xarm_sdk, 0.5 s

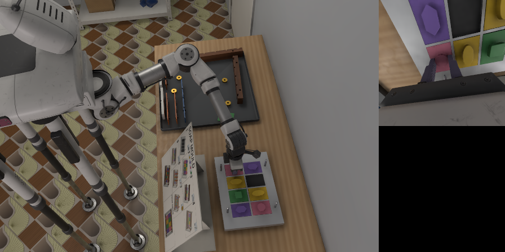R 693 -230 37, 0 0 -100, -14 -99 0, 30. Base. Camera 445 -861 1336, 7 56 -82, 97 -23 -7
arm.set_servo_cartesian([692.6, -230.3, 37.5, 179.9, -0.1, -8.1])
arm.set_gripper_position(235)
base.move(0.0, 0.0, 0.0)

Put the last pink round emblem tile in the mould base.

arm.set_servo_cartesian([692.7, -230.4, 36.5, 179.8, 0.0, -8.1])
arm.set_gripper_position(354)
base.move(0.0, 0.1, 0.0)
